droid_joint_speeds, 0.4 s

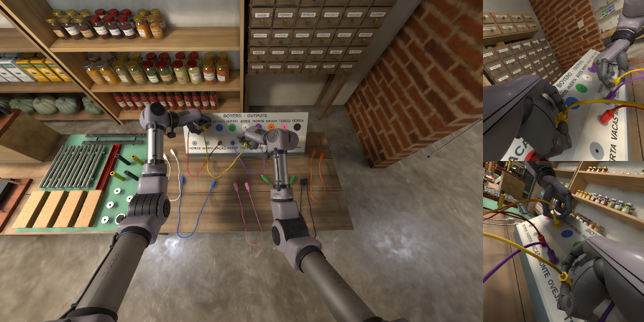R joints 33 -13 77 34 -74 -41, 635 -15 893, 8 37 -93, 64 70 33, 0, tips 12 36 107, 22 56 110, 5 45 63, -12 43 56, -28 40 51. L joints 47 7 62 58 -80 -45, 684 161 947, 4 -42 -91, -61 71 -36, 1, tips 14 -34 107, 22 -57 110, 5 -45 63, -12 -43 55, -28 -41 51. Torso joints 444. Base. Head 0 63. Camera 222 0 1537, 45 0 -89, 0 -100 0

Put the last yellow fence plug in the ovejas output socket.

[-0.08, -0.03, 0.11, -0.06, -0.01, 0.01, 0.94, -0.008, -0.063, 0.027, 0.004, 0.063, 0.032, 0.000, -0.003, 0.022, 0.000, -0.005, 0.020, 0.002, -0.009, 0.019, -0.05, 0.01, 0.10, 0.00, -0.02, 0.04, 0.95, -0.009, 0.062, 0.028, 0.002, -0.062, 0.033, 0.000, 0.003, 0.027, 0.000, 0.009, 0.021, 0.003, 0.006, 0.017, 0.000, 0.000, 0.000, 0.000, 0.00, 0.00]
